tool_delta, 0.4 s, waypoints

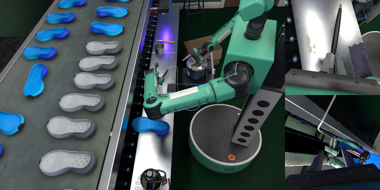R 213 1146 1183, -85 25 -47, 52 54 -66, 50. L -5 1183 1034, 23 88 41, 87 1 -49, 13. Base. Camera 1920, -8 78 62, 99 11 0

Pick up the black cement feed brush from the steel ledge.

R484457605451527526500 L507500488500501498487 B500500500
